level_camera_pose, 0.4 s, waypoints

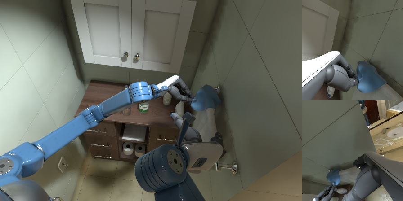R 190 518 344, 8 46 88, 91 33 -25, 136, tips 21 -16 175, 30 148 177, 6 149 178, -18 150 173, -40 147 146. L 240 674 625, 82 56 -13, -27 17 -95, 0, tips 20 -54 177, 30 -71 178, 6 -77 176, -17 -70 173, -39 -73 155. Camera 1447, 6 75 66, 100 -7 0
R547630336508546588591533475136t500500500i500500500m500500500r500500500l500500500 L560669406582556487473517405000t500500500i500500500m500500500r500500500l500500500

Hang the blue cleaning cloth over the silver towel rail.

R548630336 L565674406582556487473517405000t505470488i498517493m500502499
